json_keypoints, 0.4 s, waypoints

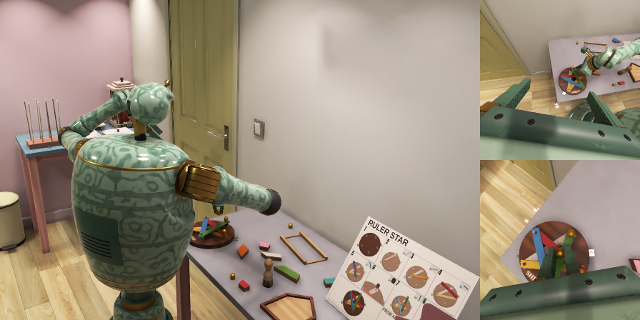R 487 -29 119, 38 18 -91, 42 -91 -1, 17. L 403 208 435, 48 -45 -75, -73 -68 -6, 110. Base. Camera -950 -943 970, 82 46 -34, 50 -87 2
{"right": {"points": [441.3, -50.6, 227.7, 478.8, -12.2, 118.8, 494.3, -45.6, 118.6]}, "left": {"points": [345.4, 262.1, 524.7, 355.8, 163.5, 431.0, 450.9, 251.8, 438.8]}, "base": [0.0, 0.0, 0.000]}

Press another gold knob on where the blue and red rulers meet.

{"right": {"points": [454.7, 13.0, 207.4, 491.3, 50.2, 98.8, 502.3, 33.0, 98.6]}, "left": {"points": [345.2, 261.4, 525.0, 356.0, 162.4, 431.7, 451.0, 250.9, 439.3]}}
